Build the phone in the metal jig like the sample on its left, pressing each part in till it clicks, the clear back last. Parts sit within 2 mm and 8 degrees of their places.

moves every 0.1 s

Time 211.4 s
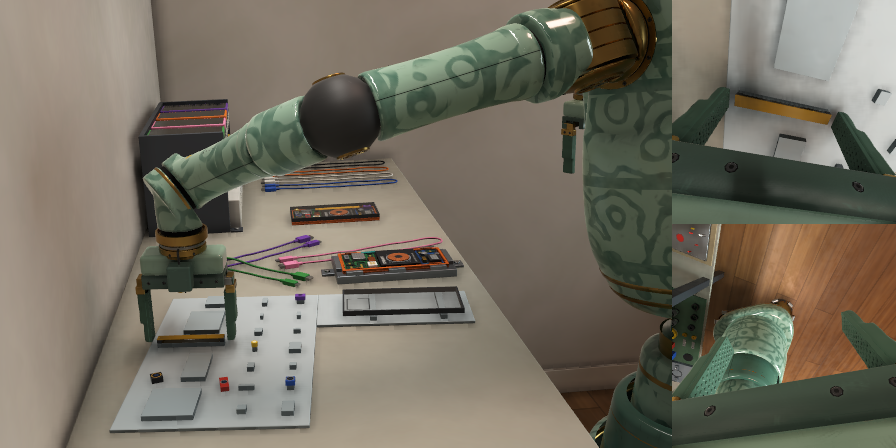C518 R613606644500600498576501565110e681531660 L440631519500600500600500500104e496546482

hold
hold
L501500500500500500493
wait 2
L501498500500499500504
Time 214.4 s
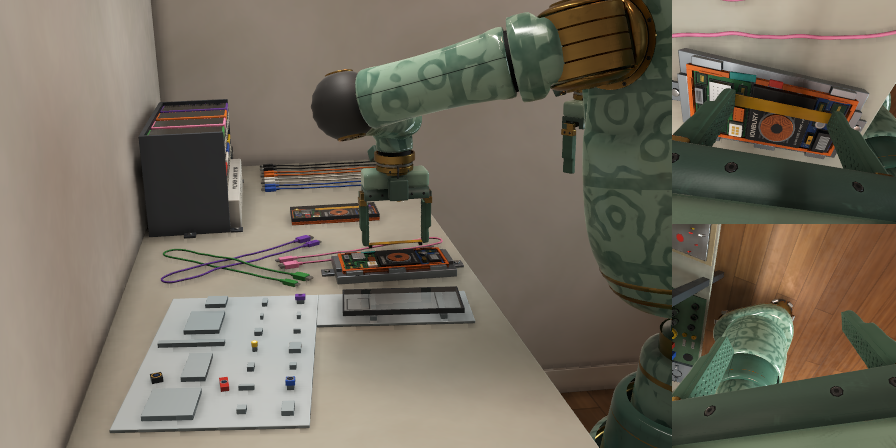C518 R613606644500600498576501565110e681531660 L518625597500600499600501510093e497552530

L500500499
hold
hold
hold
L500503500
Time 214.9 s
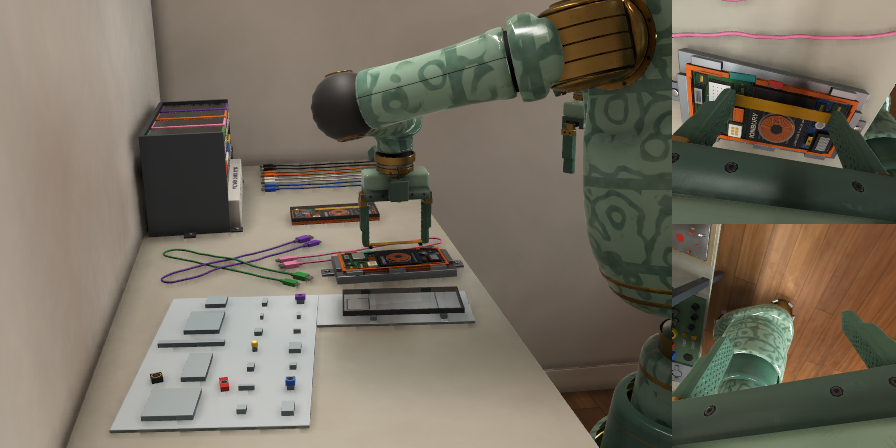C518 R613606644500600498576501565110e681531660 L518625597499600500599501510093e497552530

L500507500
L500507500
L500505500
L500503500
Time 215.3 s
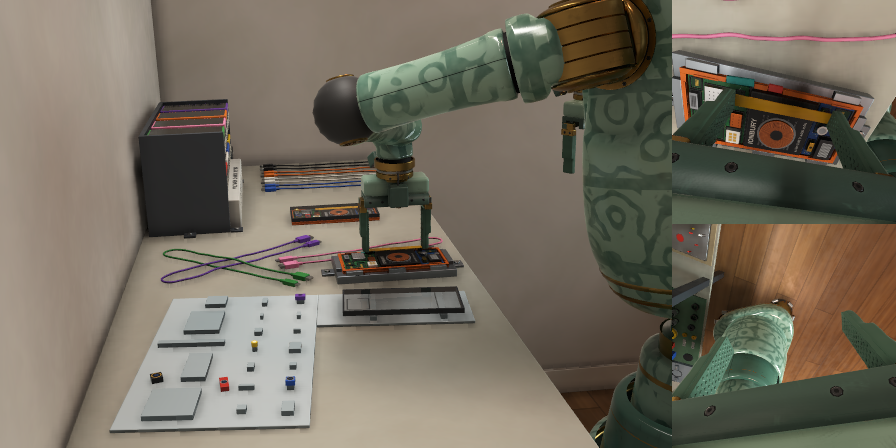C518 R613606644500600498576501565110e681531660 L518628597499600500599501510093e498554530

L500502500
hold
L500500499500500500510
L500500499500500500505
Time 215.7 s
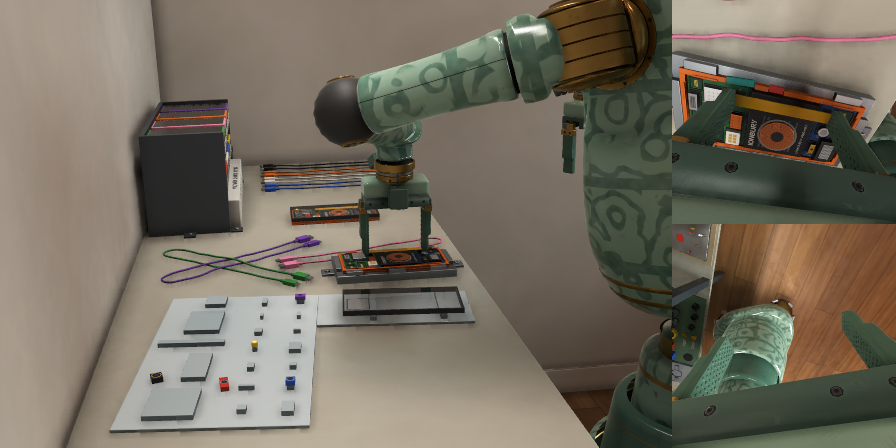C518 R613606644500600498576501565110e681531660 L518629597499600500599501510102e498554530

hold
hold
hold
L500497500
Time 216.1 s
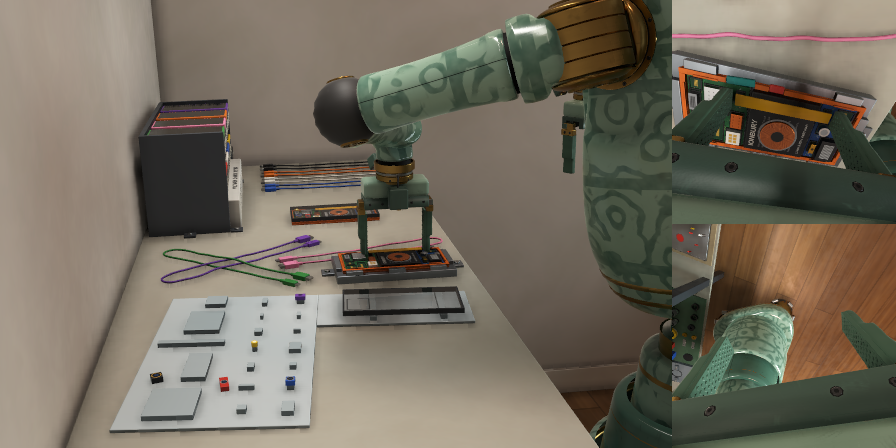C518 R613606644500600498576501565110e681531660 L518629597499600500599501510098e498554530

L500494500
hold
L500497499
L500499499500500500460
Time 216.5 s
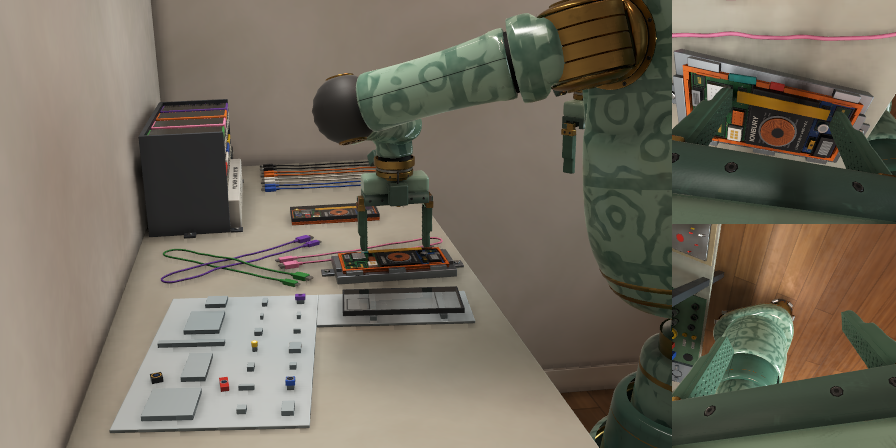C518 R613606644500600498576501565110e681531660 L518627597499600500599501510098e498553530

L500499500500500500460
L501500500500500500460
L500499500500500500460
L500500499500500500460
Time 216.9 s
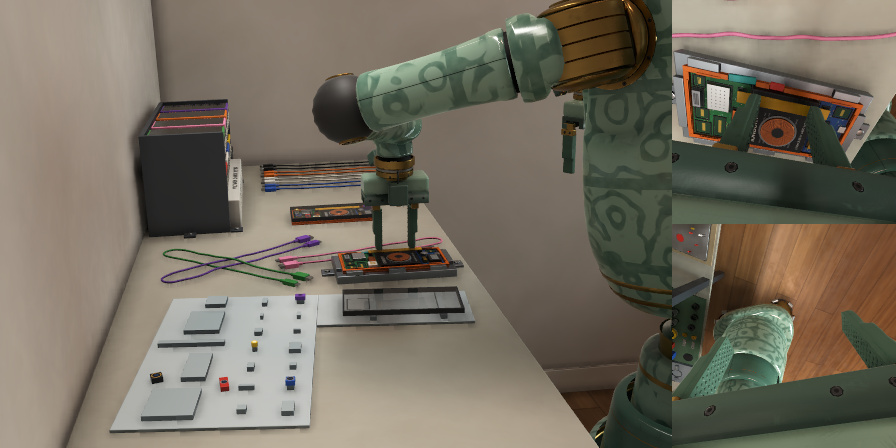C518 R613606644500600498576501565110e681531660 L518627597499600500599501510031e498553530

L500499499500500500460
L501500499500500500481
hold
L500500500
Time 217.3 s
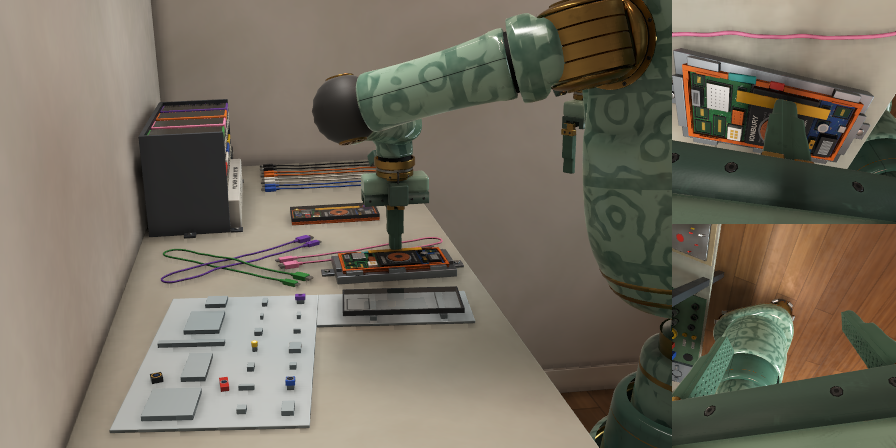C518 R613606644500600498576501565110e681531660 L518627597499600500599501510000e498553530

L500501500
L500503500
L500505500
L500507500
